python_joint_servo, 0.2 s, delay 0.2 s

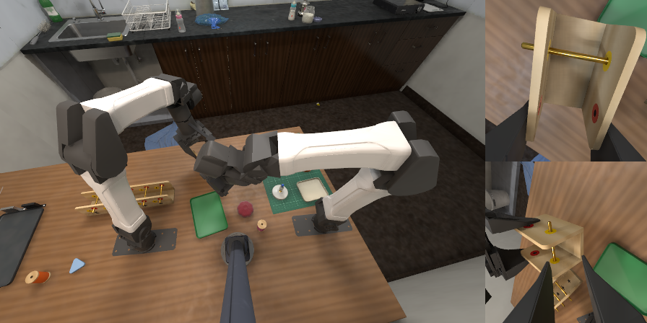R joints 80 -6 109 46 115 -62, 226 12 179, 50 38 -78, -53 -58 -62, 34. L joints 27 16 88 77 79 59, 312 93 122, -11 -16 -98, -54 84 -8, 60. Camera -88 -7 634, 57 -6 -82, -10 -100 0
right.servo_j([1.393, -0.100, 1.899, 0.807, 2.015, -1.090])
right.gripper.move(0.034)
left.servo_j([0.472, 0.285, 1.537, 1.342, 1.379, 1.034])
left.gripper.move(0.060)

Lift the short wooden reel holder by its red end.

right.servo_j([1.428, -0.083, 1.899, 0.757, 2.010, -1.196])
left.servo_j([0.465, 0.177, 1.640, 1.342, 1.328, 1.353])
left.gripper.move(0.050)
